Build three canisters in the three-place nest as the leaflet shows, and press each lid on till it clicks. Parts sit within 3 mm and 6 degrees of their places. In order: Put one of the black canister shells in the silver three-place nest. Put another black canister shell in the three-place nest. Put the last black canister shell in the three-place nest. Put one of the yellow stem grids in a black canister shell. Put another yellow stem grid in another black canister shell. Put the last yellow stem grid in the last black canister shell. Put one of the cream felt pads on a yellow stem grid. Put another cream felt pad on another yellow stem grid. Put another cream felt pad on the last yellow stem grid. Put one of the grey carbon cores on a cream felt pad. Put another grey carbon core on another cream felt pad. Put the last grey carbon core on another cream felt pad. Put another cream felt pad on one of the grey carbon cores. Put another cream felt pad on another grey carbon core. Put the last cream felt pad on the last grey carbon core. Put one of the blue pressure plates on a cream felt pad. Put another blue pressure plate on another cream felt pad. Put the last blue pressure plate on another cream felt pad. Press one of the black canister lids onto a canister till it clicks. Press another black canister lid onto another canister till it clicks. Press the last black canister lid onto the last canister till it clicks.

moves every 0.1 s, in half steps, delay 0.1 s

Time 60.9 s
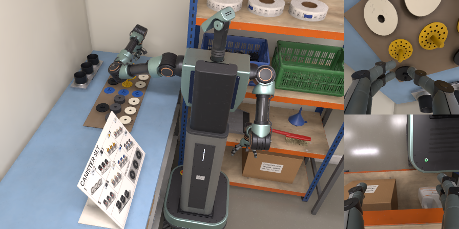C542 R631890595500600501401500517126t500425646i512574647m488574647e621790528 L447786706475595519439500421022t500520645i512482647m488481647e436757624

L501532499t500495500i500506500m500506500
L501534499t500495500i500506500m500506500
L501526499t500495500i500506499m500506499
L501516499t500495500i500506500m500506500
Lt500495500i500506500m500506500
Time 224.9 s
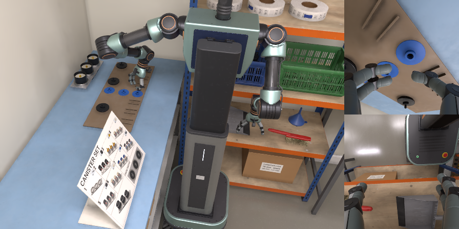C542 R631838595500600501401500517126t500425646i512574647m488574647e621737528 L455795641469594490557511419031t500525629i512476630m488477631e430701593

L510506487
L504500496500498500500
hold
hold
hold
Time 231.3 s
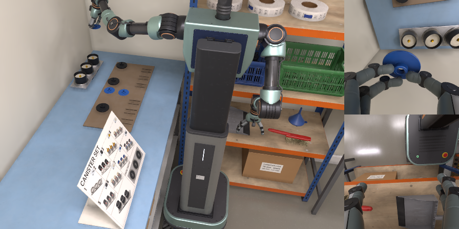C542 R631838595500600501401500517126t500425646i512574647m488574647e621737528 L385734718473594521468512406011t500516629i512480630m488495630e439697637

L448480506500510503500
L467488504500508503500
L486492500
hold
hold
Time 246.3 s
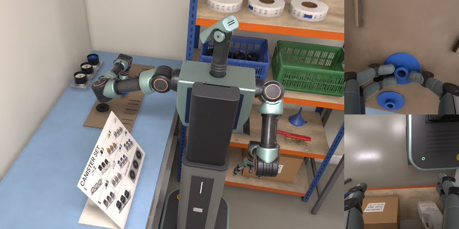C542 R625877544500600501401500517126t500425646i512574647m488574647e615776477 L436806642488599504504504400019t500519629i512480630m488486631e426743563

Lt500499500m500500499
Lt500496500i500502500m500501499
hold
hold
Lt500499500m500502499
Li500502500
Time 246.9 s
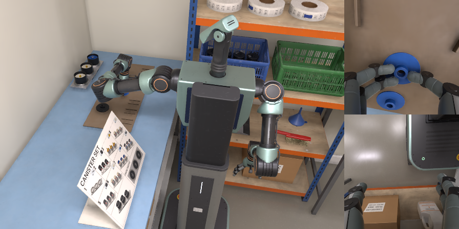C542 R625877544500600501401500517126t500425646i512574647m488574647e615776477 L436807642488599504504504400017t500518629i512481630m488488631e426743563

Lt500498499m500503499
Li500503500
L501496499
L500484500
L496470504
L479458512500502500500
L456454521500506500500
L435452527500508500500i500502499m500501500
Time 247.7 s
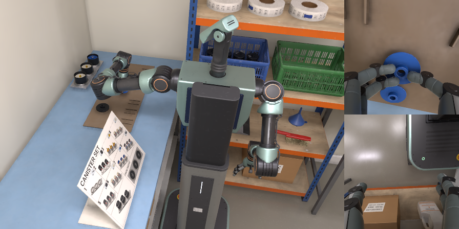C542 R625877544500600501401500517126t500425646i512574647m488574647e615776477 L434802643488599504503504400015t500518629i512482630m488489630e425739564

L416454531500510500500
L405460525500510500500
L401464518501510501500
L401466510500512503500
L400466503500512503500t500497499m500502499
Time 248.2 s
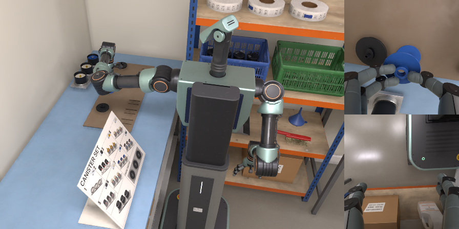C542 R624877544500600501401500517126t500425646i512574647m488574647e615776477 L414792650489599504496504400015t500518629i512482630m488489631e425735568

L398470496500512503500i500503499
L396470487500512503500
L397474477501512501500
L400474472501512501500
L411478466500510503500
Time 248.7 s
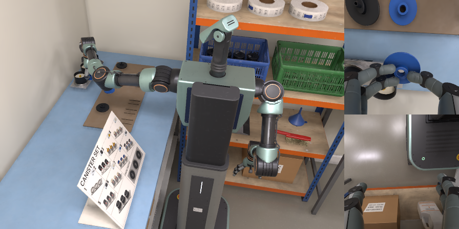C542 R625877544500600500401500517126t500425646i512574647m488574647e615776477 L384784648490599506484504401015t500517629i512482630m488489631e427733575

L428482466500508503500
L445486469500506503500
L462488475500506503500
L480494486
Lt500498500m500501500
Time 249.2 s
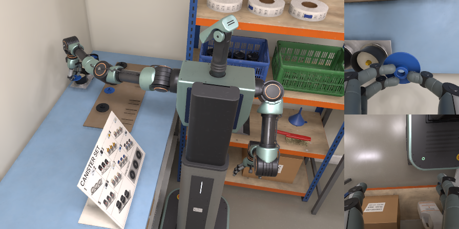C542 R625877544500600501401500517126t500425646i512574647m488574647e615776477 L366780641490599507476504403015t500517629i512482630m488489631e428729580

hold
L501496499
Lt500498499
hold
B501499500
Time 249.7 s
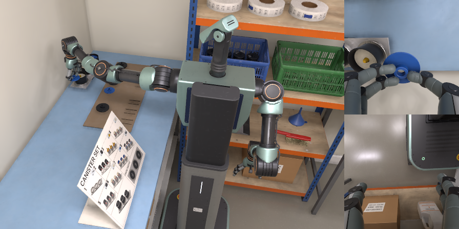C542 R625877544500600501401500517126t500425646i512574647m488574647e615776477 L365780640489599507476504403015t500518630i512482630m488489631e428728580

B507495500
B519487500
B531478500
B541470500
B545467500
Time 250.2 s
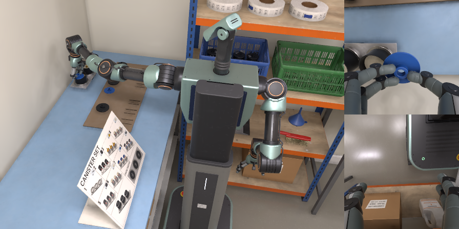C542 R632877551500600501401500517126t500425646i512574647m488574647e621776483 L372780647490599507476504403015t500518630i512482630m488489631e434728586

B544468500
B538473500
B528480500
B515489500
B507500500
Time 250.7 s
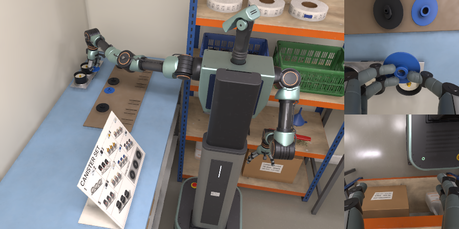C542 R650877569500600500401499517126t500425646i512574647m488574647e639776501 L391780666489599506476503403015t500518630i512482630m488489631e453728604

B511513500
B522525500
L498508510499500499500 B533534500
B538538500
B538538500
